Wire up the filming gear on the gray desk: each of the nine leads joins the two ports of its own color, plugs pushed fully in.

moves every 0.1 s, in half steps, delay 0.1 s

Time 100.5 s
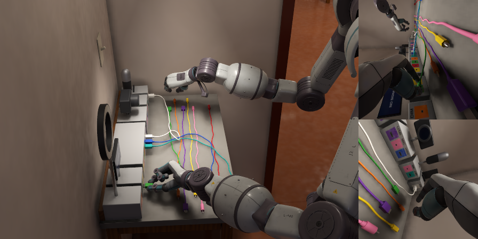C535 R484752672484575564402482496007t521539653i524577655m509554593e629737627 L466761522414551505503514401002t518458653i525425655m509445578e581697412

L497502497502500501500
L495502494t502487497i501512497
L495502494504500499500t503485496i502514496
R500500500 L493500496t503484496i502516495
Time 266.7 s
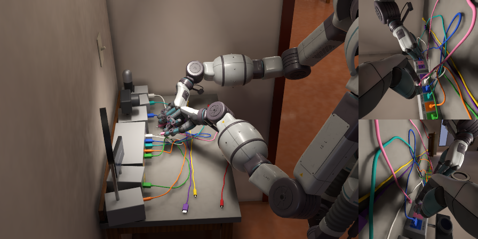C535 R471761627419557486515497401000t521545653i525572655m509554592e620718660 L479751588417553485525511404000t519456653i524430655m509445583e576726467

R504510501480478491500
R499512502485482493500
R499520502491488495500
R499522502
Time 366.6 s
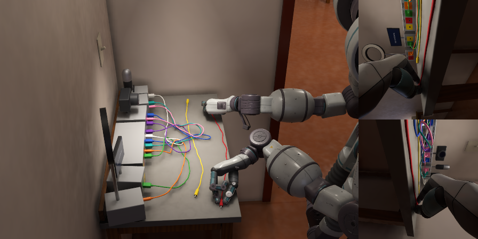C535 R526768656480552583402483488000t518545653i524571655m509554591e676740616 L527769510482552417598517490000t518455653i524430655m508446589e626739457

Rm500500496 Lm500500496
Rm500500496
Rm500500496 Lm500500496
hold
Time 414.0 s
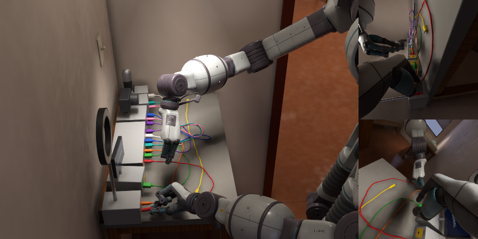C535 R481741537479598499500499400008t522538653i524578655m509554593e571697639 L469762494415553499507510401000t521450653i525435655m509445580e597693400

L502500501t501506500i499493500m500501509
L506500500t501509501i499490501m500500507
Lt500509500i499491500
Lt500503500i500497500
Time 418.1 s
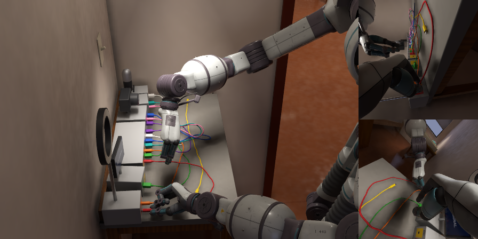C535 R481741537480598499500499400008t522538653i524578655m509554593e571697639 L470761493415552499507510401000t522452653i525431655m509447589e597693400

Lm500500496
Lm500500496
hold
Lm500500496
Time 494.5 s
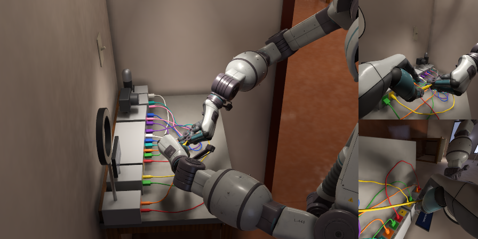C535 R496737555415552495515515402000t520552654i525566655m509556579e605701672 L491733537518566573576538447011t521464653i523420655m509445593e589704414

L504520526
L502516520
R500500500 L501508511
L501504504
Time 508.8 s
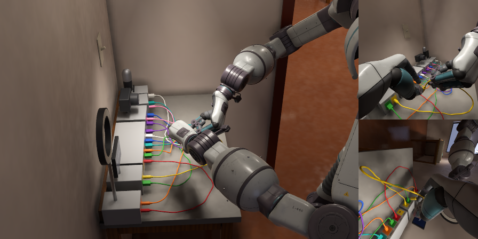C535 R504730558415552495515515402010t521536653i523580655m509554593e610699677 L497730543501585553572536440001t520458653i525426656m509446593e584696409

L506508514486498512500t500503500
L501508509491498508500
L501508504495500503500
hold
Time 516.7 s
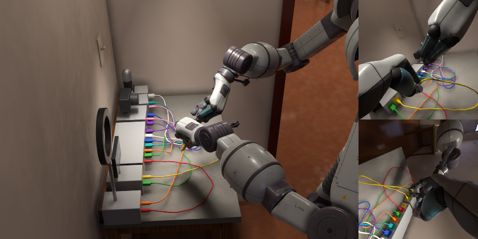C535 R507717566425565509497510401010t521536653i523580655m509554593e617713666 L499734547489591540570536438000t521453654i524431656m509445582e586703415

R434500538492528479500 L497502501494502505500
R423512532492528479500 L493504502487504508500
R414520527490528480500e451506457 L490508505479508512500
R411524524489526482500e452506453 L487512508472510516500
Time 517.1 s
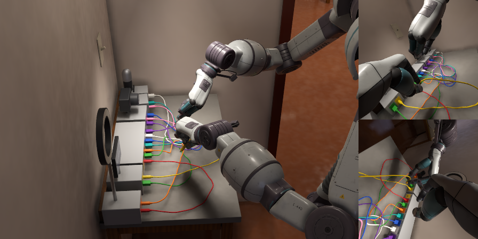C535 R492719574439577518479506403010t521536653i523580655m509554593e608712661 L497735547486593534567535434000t521453654i524431656m509445582e585703415

R412530520490524484500 L487514508471512520500
R412532514490522486500 L489512507472514523500
R415538505491518489500 L488518505472514523500
R418542495492514491500 L484520505473512525500
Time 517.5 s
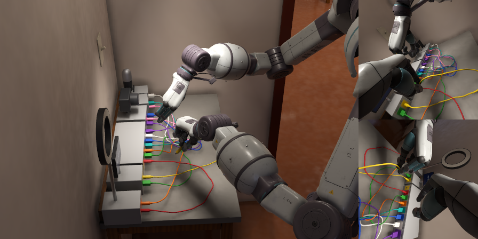C535 R474726578453586521463502407010t521536653i523580655m509554593e597712652 L494738548473595516555529422000t521453654i524431656m509445582e579703419

R425544493495510494500 L481524507475512526500
R435544492497508497500 L479528508477514526500
R450540493 L477530505479516527500
R463536492 L478532504479516527500
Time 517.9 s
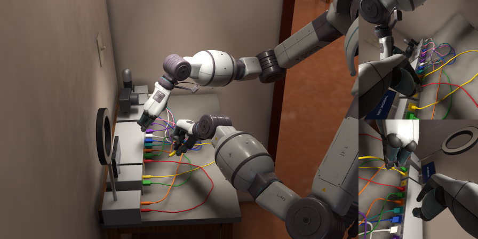C535 R458736576459589521456501410010t521536653i523580655m509554593e586711641 L488745549454589502540522411000t521453654i524431656m509445582e575704424

R473526494 L480530504480514529500
R480520496 L480530504482514530500
R490512497 L480532504484516531500i501509497
L476532503485516529500
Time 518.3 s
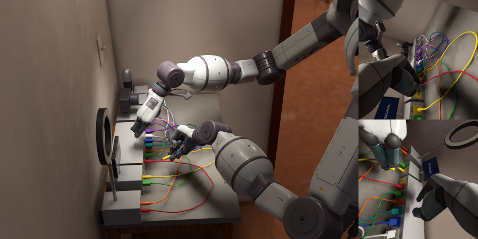C535 R453740575458588521456500410010t521536653i523580655m509554593e584710638 L484750549438579496527517405000t521453654i524431656m509445582e576706426

L477532501488514526500
L475532500491512522500
L473530500492510518500
L475528500495510517500
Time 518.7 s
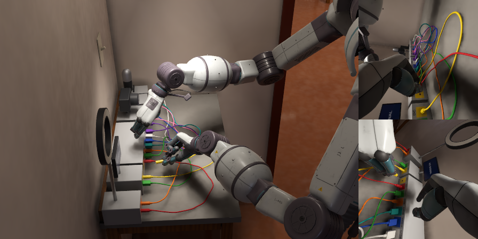C535 R453740575458588521456500410010t521536653i523580655m509554593e584710638 L477756550425566497515512402000t521453654i524431656m509445582e577708428

L479524500495508515500
L486520498496506511500
L492508500
hold
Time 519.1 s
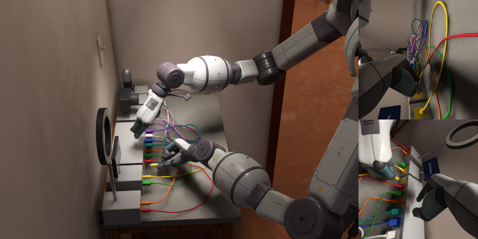C535 R453740575458588521456500410010t521536653i523580655m509554593e584711638 L473761550419558499509510401000t521453654i524431656m509445582e578710430

hold
hold
L495504496499502502500
L488506492498504506500
L486506491
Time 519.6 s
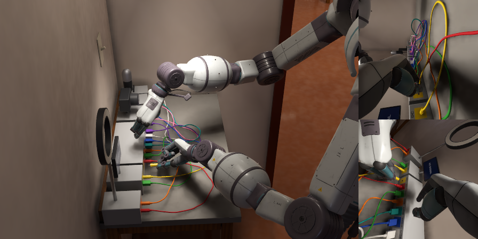C535 R453740575458588521456500410010t521536653i523580655m509554593e584710638 L473761550418558499508510401000t521453654i524431656m509445582e577710430

L489502496501500503500
L494500500
hold
hold
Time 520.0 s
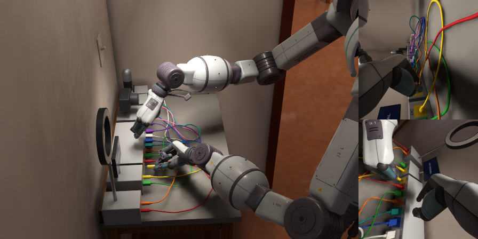C535 R453740575458588521456500410010t521536653i523580655m509554593e584710638 L470762549417556500507510401000t521453654i524431656m509445582e578711430

L498498499
L496498501t501491497m500500499
L493500502
L493500502m500500499
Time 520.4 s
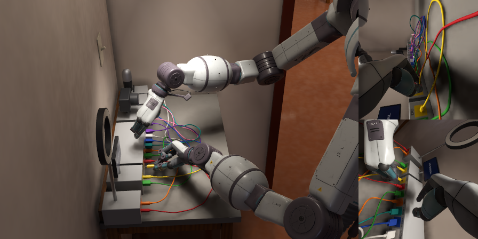C535 R453740575458588521456500410010t521536653i523580655m509554593e584710638 L469761549417555500507510401000t521453654i524431656m509445581e577711430

L494500500
L494500498
Lt501490497i501510497m500500499
Lt501489497i502511497
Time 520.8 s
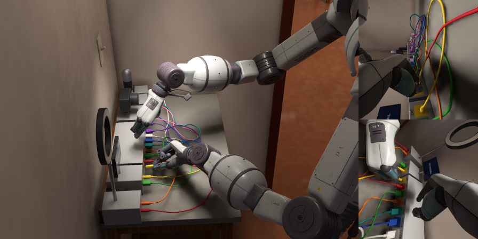C535 R453740575458588521456500410010t521536653i523580655m509554593e584711638 L469761549417556500507511401000t521453654i524431656m509445581e576710431

Lt501487496i502513496m500500498
Lt502486496i503514495
Lt502482494i503517493
L494502500t503477492i504523491
L494502500t503477491
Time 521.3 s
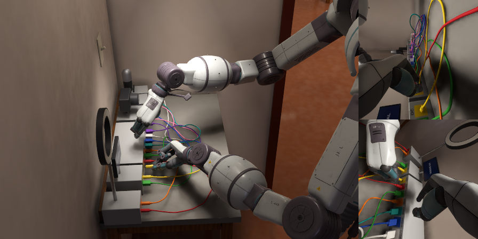C535 R453740575458588521456500410010t521536653i523580655m509554593e584710638 L468761549417556500507511401000t521452654i525432656m509445579e576710431

L494502500
L492502500t502477491
L491500501
L491500501
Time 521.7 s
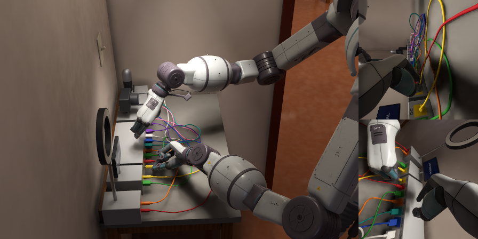C535 R453740575458588521456500410010t521536653i523580655m509554593e584711638 L468762549417556500507510401000t522452653i529432656m509445579e576710431

hold
hold
L490498499t502476491i500524489m500499500
Li500525489
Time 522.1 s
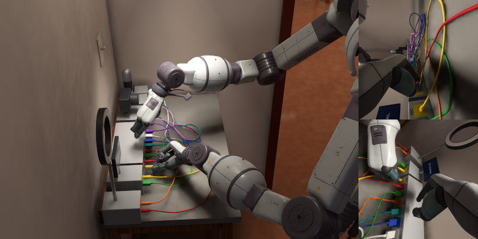C535 R453740575458588521456500410010t521536653i523580655m509554593e584710638 L468762549417556500507510401000t522452653i529432656m509445579e576710431

L489498501t503475490
L487500500
L486500498
L484500497
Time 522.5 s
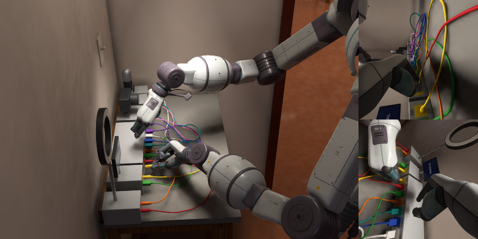C535 R454740575458588521456500410010t521536653i523580655m509554593e584710638 L468761549417556500507511401000t520452653i525432656m509444579e576710431

hold
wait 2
Lt504473489i505527488
L484502497
hold
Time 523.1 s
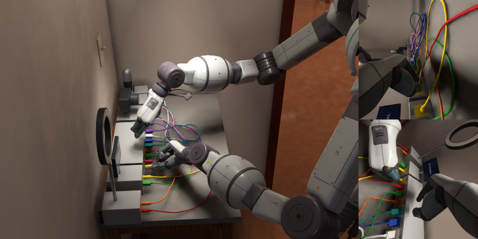C535 R454740575458588521456500410010t521536653i523580655m509554593e584710638 L468761549417556500507511401000t520452653i525432656m509444579e575710431

L482502498
L480502498
L480502498
hold
hold
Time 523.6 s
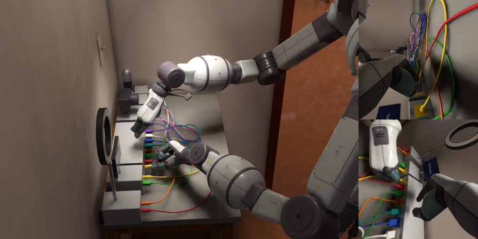C535 R454740575457588521456500410010t521536653i523580655m509554593e584711638 L467761549417556500507511401000t520452653i525432656m509444579e575710431

L480504496t504470488i505530486
hold
Lt504470487i505531486
L478502495
hold
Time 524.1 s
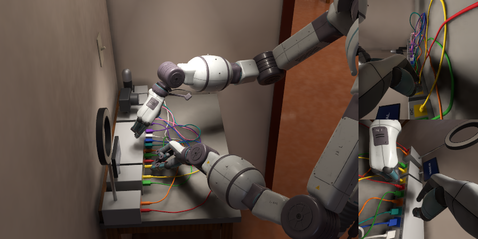C535 R454740575457588521456500410010t521536653i523580655m509554593e584710638 L467761549417556500507511401000t521452653i525432656m509444579e575710431

L476502497
hold
hold
hold
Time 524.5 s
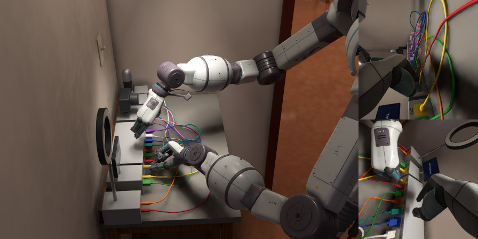C535 R454740575458588521456500410010t521536653i523580655m509554593e584710638 L466761549417556500507511401000t521452653i525432656m509444579e575709431

hold
hold
L482504497
hold
L480504498
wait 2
R503498503500502500500 L488502498t504472489i504528487m500501501
R510490507500504500500 L494500500t503483494i502517493m500501506
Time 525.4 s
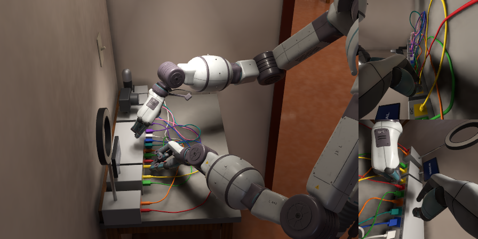C535 R454740575458588521456500410010t521536653i523580655m509554593e584711638 L466761549417556500507511401000t520452653i526433656m509444579e575709431

R520482510500506500500 L498500499t501499499i499501498m500500507
R529476513500506500500 L501500498t501500500i499499500m500502510
R533474517500508500500 L507500498t501504500i499496499m500501509
R533472517501508498500 L513498498t502502500i500498499
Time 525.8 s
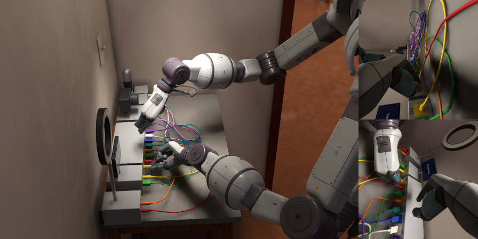C535 R459736578458588523452500412010t521536653i523580655m509554593e587712641 L467761548417556500507511401000t520453653i524430656m509446588e575710431

R532472518501510498500 L520494498t501505500i499496499
R528472525500512500500 L520488498t500502500i499498500
R525478539497518501500 L517486499t500503500i500497500
R521480555497522501500 L513482500t500502500i500498500
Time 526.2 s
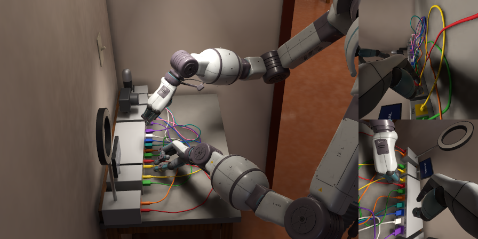C535 R465730583460588526445500416010t521536653i523580655m509554593e592713645 L471760548417556500507510401001t521457653i524426655m509446593e577710429

R517480566497524501500 L513474500t500502500
R514480567497526503500e531510516 L515468498499498497500t500502500i500498500
R514484567497526503500e532512512 L516466497499492489500
R517482566499526504500 L513466492499486483500
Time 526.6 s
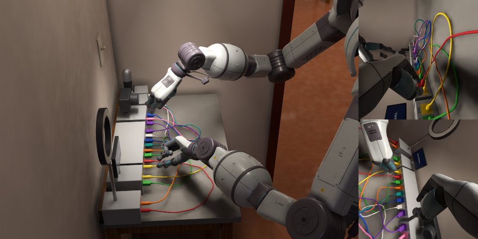C535 R469726597464588530431496428010t521536653i523580655m509554593e599715649 L474755548418557499508510401004t521460653i524424654m509446593e578708427

R516480568499526504500 L511464487501480477500t500501500
R514482567499526502500 L511466485500478473500t500501500
R514482567499526502500 L509466484503476471500
R515482566499526504500 L507466483505476470500t500501500i499499500e474484502
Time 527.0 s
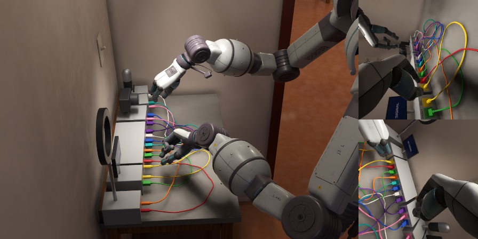C535 R474722613469588536417493444010t521536653i523580655m509554593e606716653 L477747544432572487526508404006t521461653i524423654m509446593e573704426

R513486552499522504500 L509468484505476470500e476484503
R509490537499516502500 L507466483505476472500t500502500i499498500
R504492520 L508464482506474473500t500501500
L508468482509474471500t500501500
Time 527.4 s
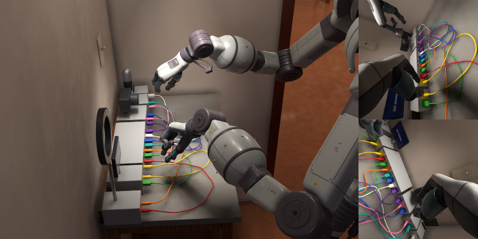C535 R476719622472588538411491455010t521536653i523580655m509554593e609717655 L479741540449584481542505410008t521462653i523422655m509446593e570702426

L506470481511474472500
L507468479512474474500t500501500i500499500
L507468479514474475500
L507468479514476477500
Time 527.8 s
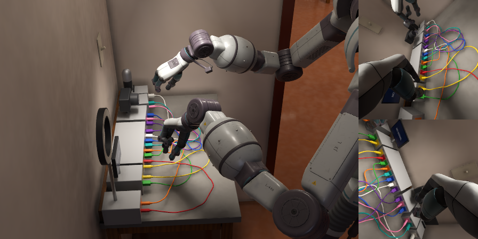C535 R476720622472588538411491455010t521536653i523580655m509554593e610717655 L482735536470594481559502420009t521463653i523421655m509446593e568700426

R500498500 L505474483510480480500
L504482487509486486500
L502492494504492493500
L501498498
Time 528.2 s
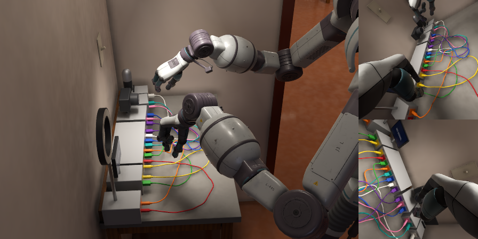C535 R476720622472588538411492455010t521536653i523580655m509554593e609717655 L484731533485598486570500428009t521463653i523421655m509446593e567699426

hold
hold
hold
hold
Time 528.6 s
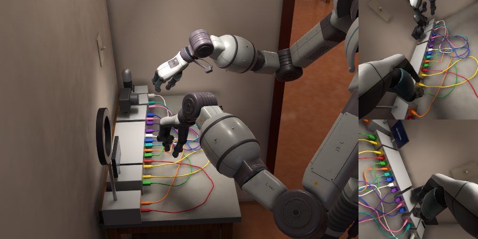C535 R476720622472588538411492455010t521536653i523580655m509554593e609717655 L484731533485598485570500429009t521463653i523421655m509446593e567700426

hold
hold
hold
hold
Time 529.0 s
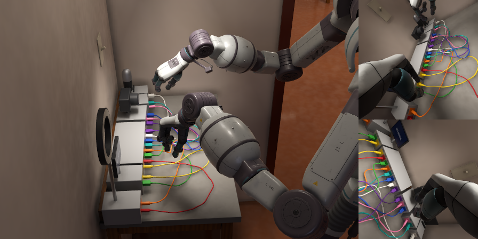C535 R476720622472588538411492455010t521536653i523580655m509554593e609717655 L484731533485598485570500429009t521463653i523421655m509446593e567700426

done
